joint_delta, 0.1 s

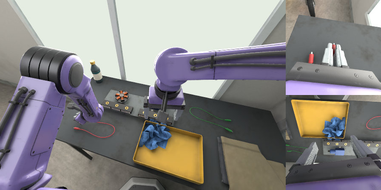R joints 151 23 58 118 -16 -82 92, 356 -45 1003, 0 0 -100, 0 100 0, 94. L joints 123 -8 -6 113 -82 -47 0, 464 413 757, 22 75 -63, 96 -29 0, 11. Torso joints 659. Base. Camera 128 5 1372, 65 4 -76, 7 -100 0

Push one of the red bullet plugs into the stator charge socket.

L589600529499624517319489 B500500500
